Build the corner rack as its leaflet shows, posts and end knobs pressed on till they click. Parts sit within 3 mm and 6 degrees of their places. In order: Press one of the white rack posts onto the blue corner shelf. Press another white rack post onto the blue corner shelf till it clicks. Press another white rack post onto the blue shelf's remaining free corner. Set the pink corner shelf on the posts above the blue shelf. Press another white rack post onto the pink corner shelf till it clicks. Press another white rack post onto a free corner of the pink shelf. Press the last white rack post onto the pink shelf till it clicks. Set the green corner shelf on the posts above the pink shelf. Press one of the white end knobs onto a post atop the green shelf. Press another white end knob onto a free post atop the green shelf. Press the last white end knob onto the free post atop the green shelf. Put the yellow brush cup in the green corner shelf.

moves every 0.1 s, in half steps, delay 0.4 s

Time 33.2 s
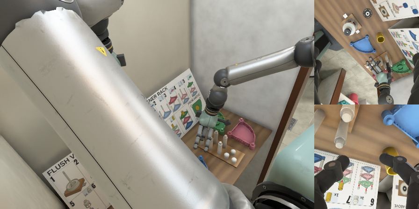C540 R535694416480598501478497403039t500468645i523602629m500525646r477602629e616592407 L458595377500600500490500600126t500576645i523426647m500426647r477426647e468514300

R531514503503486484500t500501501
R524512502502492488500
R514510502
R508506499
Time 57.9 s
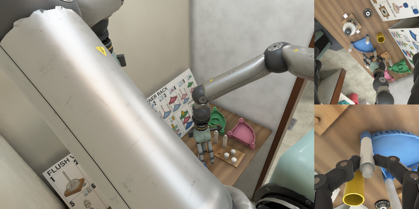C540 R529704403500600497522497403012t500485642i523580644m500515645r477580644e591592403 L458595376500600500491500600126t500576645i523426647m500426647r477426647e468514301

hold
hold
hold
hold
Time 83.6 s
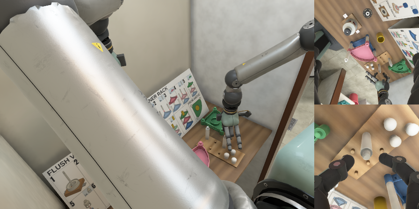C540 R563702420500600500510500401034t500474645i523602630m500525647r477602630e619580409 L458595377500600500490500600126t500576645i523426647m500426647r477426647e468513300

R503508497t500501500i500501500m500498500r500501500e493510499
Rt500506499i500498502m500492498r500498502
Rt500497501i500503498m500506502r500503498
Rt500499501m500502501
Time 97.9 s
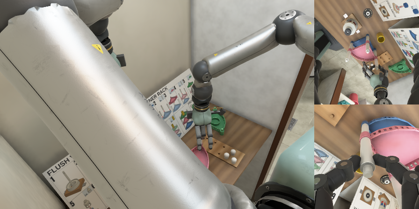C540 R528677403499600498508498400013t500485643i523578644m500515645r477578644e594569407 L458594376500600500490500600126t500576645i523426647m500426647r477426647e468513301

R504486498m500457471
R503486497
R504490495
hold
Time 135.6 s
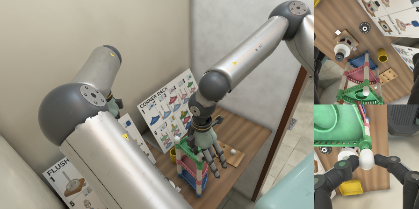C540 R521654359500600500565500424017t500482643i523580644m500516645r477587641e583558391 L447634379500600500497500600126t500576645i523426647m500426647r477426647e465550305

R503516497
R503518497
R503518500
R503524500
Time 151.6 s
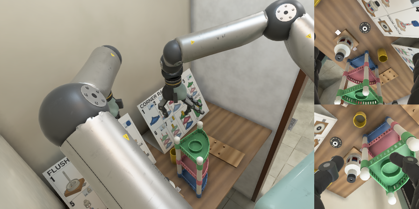C540 R503646405501600500600499509063t500459645i523601631m500540646r477600631e574554382 L447634379500600500497500600126t500576645i523426647m500426647r477426647e466550305

R496542499499466502500e486534514
R497564500500478500500e484552523
R500588500500490500500e485564527
R503600500
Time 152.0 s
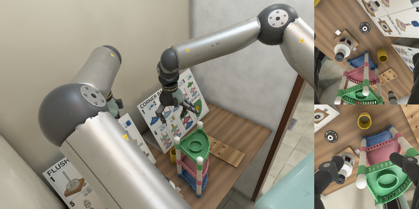C540 R500653405500600500593500536063t500459645i523601631m500540646r477600631e571557383 L447634379500600500497500600126t500576645i523426647m500426647r477426647e466550305

R501600498e485572521
R501600498e483580520
R504602498e484582516
R501596498e487584512
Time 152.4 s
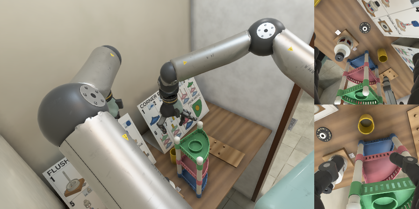C540 R499671406501600499589500546063t500459645i523601631m500540646r477600631e568569387 L447635379500600500497500600126t500576645i523426647m500426647r477426647e465550305

R501586498e486578507
R504564498e490554502
R503540497e491530498
R501516498
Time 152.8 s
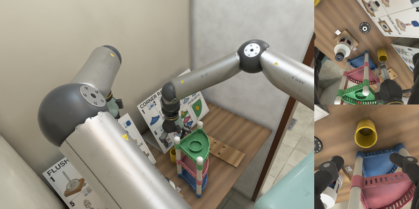C540 R499694406501600499589500546063t500459645i523601631m500540646r477600631e565586391 L447634379500600500497500600126t500576645i523426647m500426647r477426647e466550305

hold
hold
hold
hold
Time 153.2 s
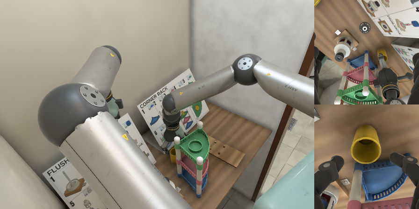C540 R499704406501600500589500546063t500459645i523601631m500540646r477600631e563594391 L447634379501600500497500600126t500576645i523426647m500426647r477426647e466550305

hold
hold
R504498498
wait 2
R503498500
hold
R503502500
R500512500502500501500
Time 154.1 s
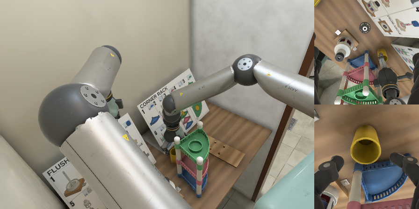C540 R499704406501600500589500546063t500459645i523601631m500540646r477600631e563594391 L447634379500600500497500600126t500576645i523426647m500426647r477426647e466550305

R498522499e494534500
R500530500e493542499
R503528500t500503500i500502498m500497500r500502498
R501520498t500505500i500501499m500492500
R503510500t500501500i500502498m500499500
Rt500503500i500502498m500496500
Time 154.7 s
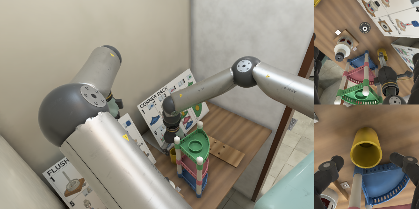C540 R499708406500600500589500546063t500459645i523601631m500540646r477600631e563599391 L447634379500600500497500600126t500576645i523426647m500426647r477426647e466550305

Rt500501500i500503497m500501500r500504496
Ri500502498m500498500r500503497
Rt500504500m500496500
Rt500505500m500495500
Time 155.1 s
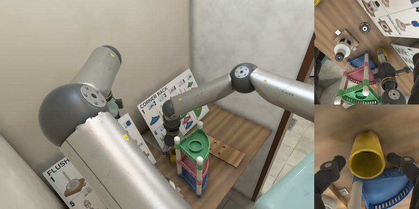C540 R499712406500600500589500546057t500461645i523600631m500536646r477599632e562601391 L447634379500600500497500600126t500576645i523426647m500426647r477426647e466550305

Ri500503497m500495500
R503498497t500505500
Rt500503500i500503497m500496500
Rt500509499i500501499m500486497r500501499
Rt500515496i500498501m500476492r500498501
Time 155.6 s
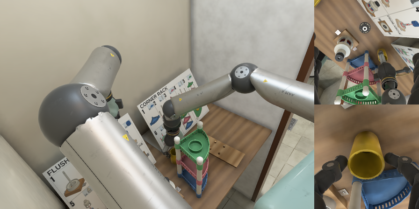C540 R499712406500600500589500546048t500466645i523599632m500531647r477599632e562601391 L447634379500600500497500600126t500576645i523426647m500426647r477426647e466550305

R503496500t500517495i500495504m500474491r500495504
R503482500t500515496i500494504m500479494r500495504
R503462500t500512498i500496503m500484496r500496503
R503436497t500509498i500498502m500487497r500497502
R503410497t500507499m500489498
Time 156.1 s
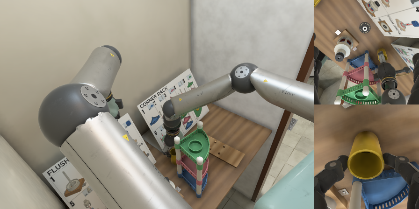C540 R499712406500600500589500546042t500468645i523596635m500527646r477596635e562601391 L447634379500600500497500600126t500576645i523426647m500426647r477426647e466550305

R504396498t500506499m500491498
R504396498t500505499m500492498
R503396497t500504499m500493498
R504394498i500501499r500502499
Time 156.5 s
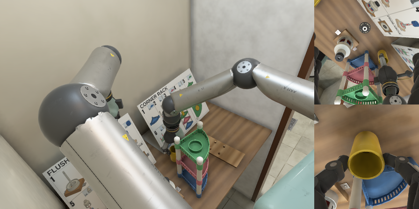C540 R498702406500600501589500546042t500468645i523589640m500528646r477590639e565592392 L447634379500600500497500600126t500576645i523426647m500426647r477426647e466550305

R504394498i500502498r500502498
R503394497t500507499i500501499m500490498r500502498
R504394495498504499500t500508499i500497502m500488498
R508398494498508499500t500509498i500493504m500488497r500501499e502438470
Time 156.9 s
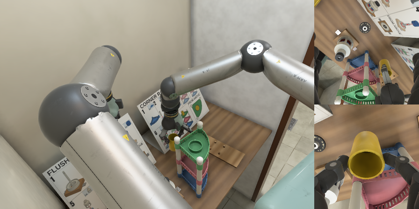C540 R499678406500600501589500546043t500468645i523590640m500529646r477589640e569578392 L447634379500600500497500600126t500576645i523426647m500426647r477426647e466550305

R516402484500514500500t500508498e513432472
R526410472500518500500t500506499m500491498e525434474
R540432455500520500500t500505499i500497502m500492498e540446487
R555458441500522500500t500504499i500499500m500493498r500506496e552454497
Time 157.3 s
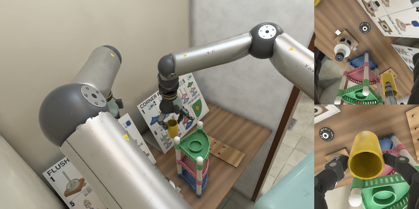C540 R499655406500600500590500544043t500468645i523589640m500528647r477587641e571564387 L447634379500600500497500600126t500576645i523426647m500426647r477426647e466550305

R564490431498522499500i500501499m500493499r500507495e556472511
R566514428498520499500i500503498r500508495e554494522
R556536437498514499500t500506499i500502499m500490498r500506496
R544548451498508499500t500507499i500499501r500504497
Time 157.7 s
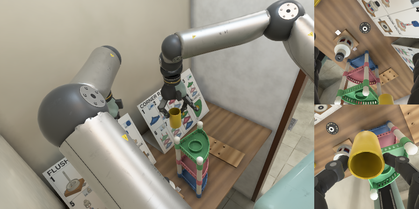C540 R505638398499600501595500531043t500468645i523583643m500529647r477585642e581550384 L447634379501600500497500600126t500576645i523426647m500426647r477426647e466550305

R524544471t500506499i500497502r500501499
R510532488m500491498
R504516495t500505499i500499500m500492498r500498501
Rt500504499i500502498m500493498
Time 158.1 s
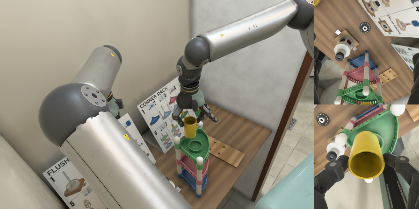C540 R518643384500600500598500519043t500468645i523585642m500529647r477591639e591551390 L447634379500600500497500600126t500576645i523426647m500426647r477426647e466550305

Ri500504497m500494499
R503498497i500505497r500499500
R501500498t500506499i500503499m500491498r500499501
R501506498i500499501m500490498r500497502
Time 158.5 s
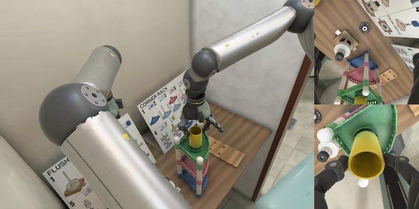C540 R520649382500600500598500518043t500468645i523582643m500529647r477590639e591554391 L447635379500600500497500600126t500576645i523426647m500426647r477426647e466550305

R501512498i500497502r500496502
R501512498i500496502m500491498r500498501
R501510498m500492498r500498501
R501512498t500505499i500499500
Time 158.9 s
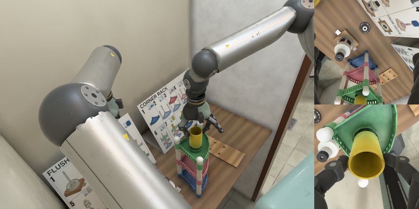C540 R520649382500600500598500518043t500468645i523587640m500529647r477589640e591554392 L447634379500600500497500600126t500576645i523426647m500426647r477426647e466550305

R501514498i500501499m500493498r500499500
R501514498i500503499r500501499
R501512498i500503499
R504508498t500506499i500501500m500490498r500501500
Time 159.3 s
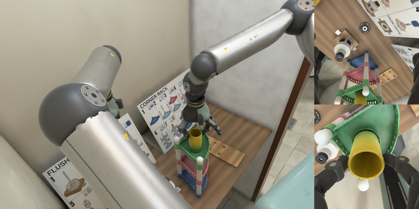C540 R520652382500600500598500518043t500468645i523583642m500529647r477585642e590556392 L447634379500600500497500600126t500576645i523426647m500426647r477426647e466550305

R504504498t500507499i500497502m500489498r500497502
Ri500495502r500495503
R501500498i500496502
Ri500496502m500490498r500497501
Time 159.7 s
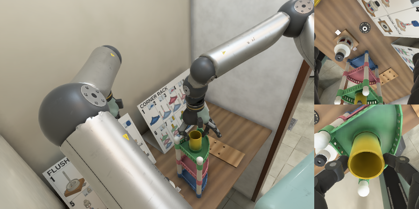C540 R520656382500600500598500518043t500468645i523586641m500529646r477586641e589557393 L447634379500600500497500600126t500576645i523426647m500426647r477426647e466550305

Rt500506499i500498501m500491498
Rt500504500i500499500m500494499
Rt500501500i500501499m500498500r500501500
Rt500499500m500501500
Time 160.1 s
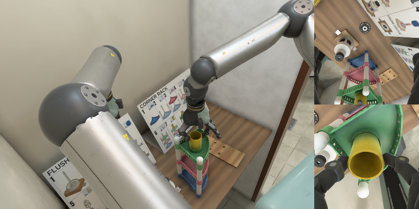C540 R520656382500600500598500518043t500468645i523581644m500528647r477581644e589557393 L447634379500600500497500600126t500576645i523426647m500426647r477426647e466550305

hold
Rt500499500
Rt500499500m500501500
Rt500497500m500503500
Rt500494500i500507496m500507500r500507496
Ri500511494m500506500r500513492
Rt500497500i500513492m500504500r500516489
R503496497i500511493r500512491
R503484497t500497500i500510493m500504500r500509493
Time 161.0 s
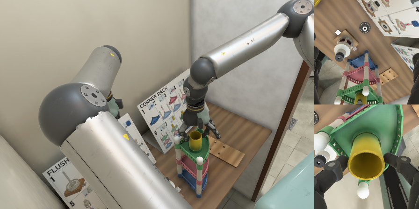C540 R520656382500600500598500518051t500465645i523582643m500533647r477583643e589558393 L447634379500600500497500600126t500576645i523426647m500426647r477426647e466550305

R506466500t500493500i500508494m500507500r500506495
R523452504t500490500i500505496m500510500
R548444509t500492500r500502498
R575448513i500501499e577472502
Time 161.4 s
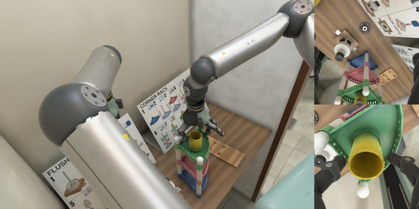C540 R520655381500600500598500518058t500461645i523597634m500537647r477598633e590557393 L447634379500600500497500600126t500576645i523426647m500426647r477426647e466550305

R594458516e594478503
R597466519e597488503
R591472519e589486494
R565482513i500502498e563480485
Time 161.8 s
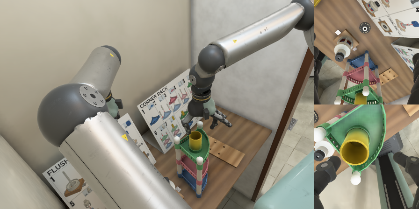C540 R529644384500600500598500518076t500453645i523602630m500546647r477602629e601551392 L447634379501600500497500600126t500576645i523426647m500426647r477426647e465550305

R540488505e537486487
R518494500
hold
R500498497
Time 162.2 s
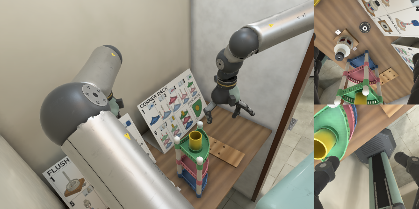C540 R548638388499600500598501518077t500452645i523601631m500547647r477602629e621547391 L447634380500600500497500600126t500576645i523426647m500426647r477426647e466550305

hold
hold
hold
hold
